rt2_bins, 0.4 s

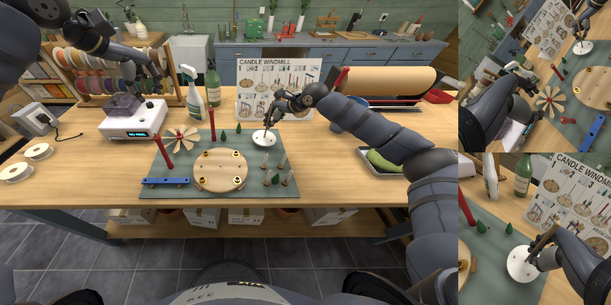R 642 -196 110, -4 29 -96, 99 13 0, 1, tips 16 37 124, 24 54 125, 7 53 125, -10 40 64, -21 40 58. L 550 202 310, 0 0 -100, -86 50 0, 38, tips 15 -20 125, 24 -73 125, 6 -73 125, -10 -40 66, -21 -39 60. Base. Head -3 49. Camera 129 -4 523, 66 -3 -75, -5 -100 0

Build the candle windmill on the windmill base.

0 128 128 145 128 128 128 255 128 128 128 128 128 128 127 128 129 128 128 127 127 128 127 128 128 128 128 128 128 154 128 128 128 128 128 128 128 128 128 128 128 128 128 128 128 128 128 128 128 128
